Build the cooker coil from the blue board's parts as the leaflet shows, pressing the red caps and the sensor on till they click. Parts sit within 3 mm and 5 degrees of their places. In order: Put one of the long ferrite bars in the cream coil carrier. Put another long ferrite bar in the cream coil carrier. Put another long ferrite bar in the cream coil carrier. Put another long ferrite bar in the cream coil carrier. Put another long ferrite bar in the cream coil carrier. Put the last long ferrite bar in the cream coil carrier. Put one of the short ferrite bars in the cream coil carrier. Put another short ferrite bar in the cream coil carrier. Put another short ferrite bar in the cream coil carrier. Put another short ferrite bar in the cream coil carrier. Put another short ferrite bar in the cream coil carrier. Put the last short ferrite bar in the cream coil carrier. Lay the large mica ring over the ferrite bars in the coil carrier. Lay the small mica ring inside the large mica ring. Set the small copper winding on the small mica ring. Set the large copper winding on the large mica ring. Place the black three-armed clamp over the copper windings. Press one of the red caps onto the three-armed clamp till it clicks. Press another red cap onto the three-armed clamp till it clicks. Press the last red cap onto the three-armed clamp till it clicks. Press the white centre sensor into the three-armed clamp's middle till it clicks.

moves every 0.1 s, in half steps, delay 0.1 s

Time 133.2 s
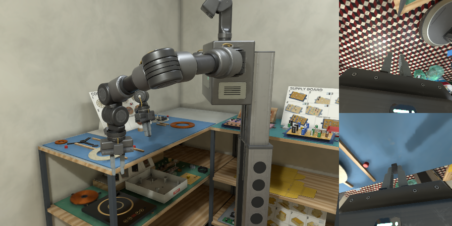C511 R470601614515598486570500572013e474512679 L452601480500600500594500534020e495506445

R503494638499528498500
R502494639500528500500
R502496639500530500500
R504496639500532500500
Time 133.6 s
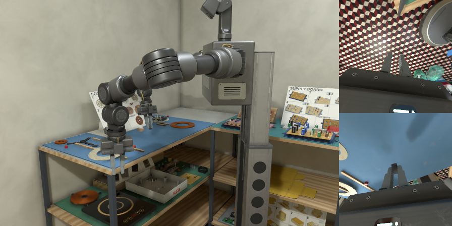C511 R471600643511598483583500556013e489509705 L452601480500600500594500534020e495506445

R504496639500532500500e587486591
R502496639502532499500
R501496641502532499500
R502498639500532500500
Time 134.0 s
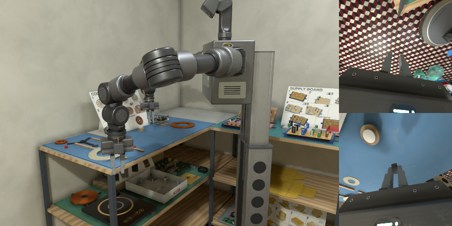C511 R471599672508598480593500536013e507507722 L452601480500600500594500534020e495506445

R502496639500534500500
R503496640500534500500
R503494640503532501500
R502494639503530501500
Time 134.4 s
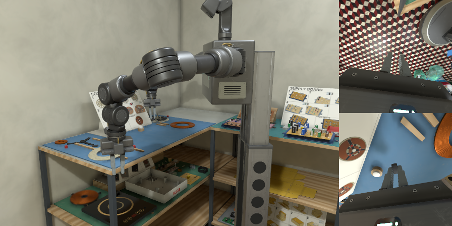C511 R472598701503598479599500513013e523506731 L452601480500600500594500534020e495506445

R502496639502528499500e535490513
R502498639500528500500
R502500634501526502500
R503504620503520501500
